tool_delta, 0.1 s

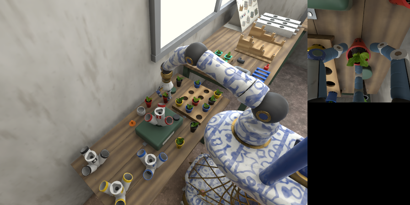R 60 916 825, 1 100 0, -39 0 92, 52, tips 0 -34 147, 30 17 147, -30 17 147. Base. Camera 980, -2 77 64, 100 3 0

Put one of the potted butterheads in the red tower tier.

R500500500500500500490t500506500i495497500m505497500 B500500500
